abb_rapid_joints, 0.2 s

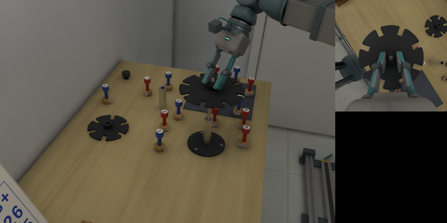R joints 29 92 56 56 33 -91 -88, 613 -170 208, 28 47 -84, 87 -50 0, 25. Torso joints 715. Base. Camera 526 607 664, 21 -79 -58, -96 -27 1
MoveAbsJ [29.0,91.6,56.1,56.1,33.2,-90.7,-88.3], vmax, fine, tool0;
g_MoveTo 25.4;
Set_torso [715.0];
Set_base [0.0,0.0,0.0];

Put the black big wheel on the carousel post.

MoveAbsJ [29.0,86.3,56.4,56.4,33.2,-86.2,-91.2], vmax, fine, tool0;
g_MoveTo 16.5;
